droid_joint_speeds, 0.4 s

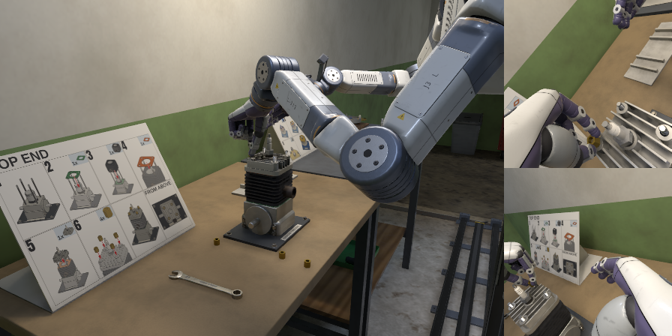R joints 8 52 -23 112 85 -37 29, 490 -161 252, -7 82 -57, 100 9 0, 96, tips 15 -20 119, 21 114 120, 4 115 121, -13 115 117, -28 112 97. L joints 31 22 -40 106 34 -75 8, 539 42 217, 5 -3 -100, -77 64 -6, 0, tips 8 -38 124, 23 -55 126, 7 -45 70, -10 -41 62, -21 -40 56. Torso joints 901. Base. Camera 269 975 469, 26 -92 -29, -96 -28 0

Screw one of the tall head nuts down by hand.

[-0.01, 0.01, 0.00, 0.01, 0.00, 0.00, 0.00, 0.00, 0.000, 0.000, 0.000, 0.000, 0.000, 0.000, 0.000, 0.000, 0.000, 0.000, 0.000, 0.000, 0.000, 0.000, 0.000, 0.00, 0.00, 0.00, 0.01, 0.00, 0.00, 0.00, 0.97, -0.014, 0.042, 0.007, 0.010, -0.041, 0.008, 0.000, 0.000, 0.000, 0.000, 0.000, 0.000, 0.000, 0.000, 0.000, 0.000, 0.000, 0.000, 0.000]
